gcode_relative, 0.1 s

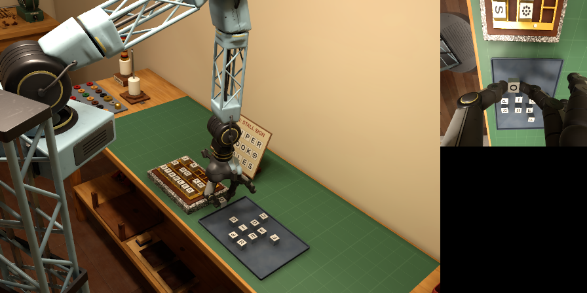R 485 -284 106, 4 -2 -100, 90 -44 4, 20, tips 0 -23 176, 30 111 168, 0 20 178, -30 111 168. Camera -579 -743 1094, 76 34 -56, 44 -90 5

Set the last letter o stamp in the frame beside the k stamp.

G91 G1 X15.1 Y24.8 Z-0.1 A0.1 B-0.1 C0.2 S5.2
